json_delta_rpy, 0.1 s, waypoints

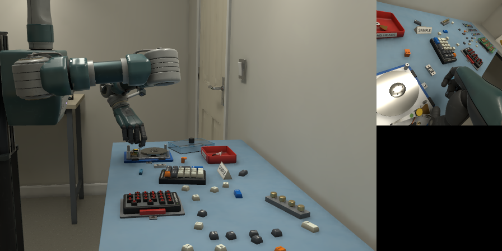R 330 54 904, 6 3 -100, 46 -89 1, 29, tips 16 17 107, 16 77 108, 6 44 74, -10 40 66, -21 39 60. Base. Camera 296 -1285 1246, 15 97 -20, 99 -15 1

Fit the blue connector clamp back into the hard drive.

{"arm": {"position": {"x": 3.3, "y": -98.0, "z": -0.3}, "rotation": {"roll": 4.0, "pitch": -7.2, "yaw": -20.2}, "thumb": {"thumb_x": 0.1, "thumb_y": 0.0, "thumb_z": -0.1}, "index": {"index_x": -0.2, "index_y": -0.6, "index_z": -0.2}, "middle": {"middle_x": 0.0, "middle_y": 0.0, "middle_z": 0.1}, "ring": {"ring_x": -0.1, "ring_y": 0.0, "ring_z": 0.2}, "little": {"little_x": 0.2, "little_y": 0.1, "little_z": 0.0}}, "base": {"forward": -0.1, "left": -0.8, "turn_left": 0.0}}
